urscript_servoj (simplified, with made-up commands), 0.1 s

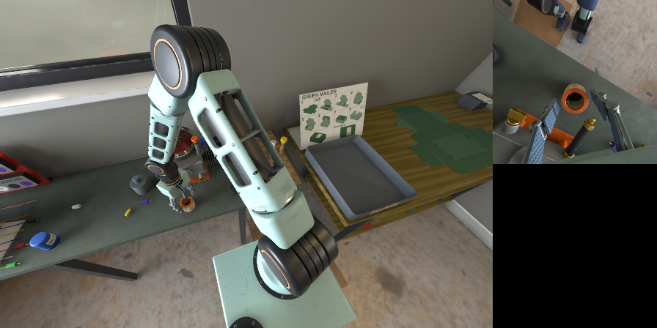R joints -17 45 20 114 -34 27 19, 394 247 836, 1 0 -100, -70 72 -1, 73. Torso joints 409. Base. Camera -10 111 1537, 57 -20 -79, -33 -94 0
servoj([-0.3029, 0.7851, 0.3564, 1.9879, -0.5917, 0.4696, 0.3285])
rq_move(120)
set_torso([0.409])
set_base([0.000, 0.000, 0.0000])

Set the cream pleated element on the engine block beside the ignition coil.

rq_move(162)
set_base([0.000, 0.000, -0.0002])
